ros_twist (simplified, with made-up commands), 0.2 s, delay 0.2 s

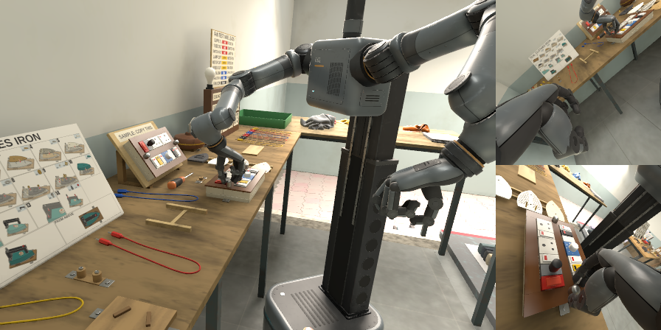R 471 -13 73, 0 0 -100, -98 -20 -1, 23, tips 17 27 123, 25 66 125, 6 66 124, -13 40 66. L 349 608 201, 0 -1 -100, -77 64 0, 11, tips 17 -27 108, 26 -66 109, 6 -44 75, -13 -40 67. Base. Camera 818 999 463, -36 -88 -30, -93 36 6

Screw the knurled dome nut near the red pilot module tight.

right_twist: {linear: {x: 0.000, y: 0.000, z: -0.002}, angular: {x: 0.02, y: 0.00, z: 0.13}}
right_gripper: {position: 0.023}
right_thumb: {thumb_x: 0.000, thumb_y: 0.000, thumb_z: 0.000}
right_index: {index_x: 0.000, index_y: 0.000, index_z: 0.000}
right_middle: {middle_x: 0.000, middle_y: 0.000, middle_z: 0.000}
right_ring: {ring_x: 0.000, ring_y: 0.000, ring_z: 0.000}
left_twist: {linear: {x: 0.000, y: 0.000, z: 0.000}, angular: {x: 0.00, y: 0.00, z: 0.00}}
left_gripper: {position: 0.011}
left_thumb: {thumb_x: 0.000, thumb_y: 0.000, thumb_z: 0.000}
left_index: {index_x: 0.000, index_y: 0.000, index_z: 0.000}
left_middle: {middle_x: 0.000, middle_y: 0.000, middle_z: 0.000}
left_ring: {ring_x: 0.000, ring_y: 0.000, ring_z: 0.000}
cmd_vel: {linear: {x: 0.000, y: 0.000}, angular: {z: 0.00}}
